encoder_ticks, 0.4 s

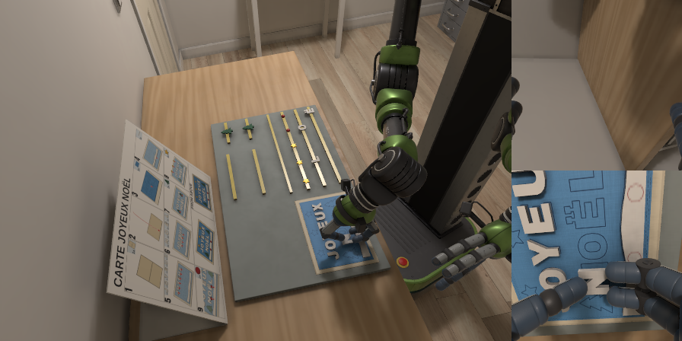R joints -47 32 72 -37 -85 -117, 543 176 29, 2 -1 -100, -95 32 -3, 14, tips 0 -16 129, 12 15 130, -12 15 131. L joints 35 -10 134 18 -99 -31, 492 371 144, 94 -5 -34, -34 2 -94, 126, tips 0 75 145, 12 -74 147, -12 -74 147. Torso joints 611. Base. Camera 869 469 776, -25 -61 -76, -88 47 -9
1511,2412,2868,1624,1079,714,14,0,-16,129,12,15,130,-12,15,131,2448,1930,3577,2256,921,1694,126,0,75,145,12,-74,147,-12,-74,147,611,0,0,2048

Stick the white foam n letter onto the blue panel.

1511,2411,2864,1625,1086,713,0,0,-13,128,12,12,129,-12,12,130,2448,1930,3576,2256,921,1693,126,0,75,145,12,-74,147,-12,-74,147,611,0,0,2048
